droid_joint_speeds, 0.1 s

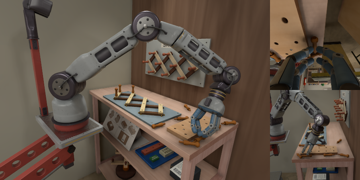R joints 51 49 75 -19 80 57, 598 -506 44, -49 10 -87, -19 -98 0, 6, tips 19 -11 147, 18 11 147, -18 11 147, -18 -11 146. Torso joints 375. Base. Camera 18 -700 371, 69 67 -28, 70 -71 2

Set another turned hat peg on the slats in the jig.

[0.01, 0.01, 0.02, 0.00, -0.03, 0.00, 0.95, 0.000, 0.000, 0.000, 0.000, 0.000, 0.000, 0.000, 0.000, 0.000, 0.000, 0.000, 0.000, 0.000, 0.000, 0.000, 0.00]
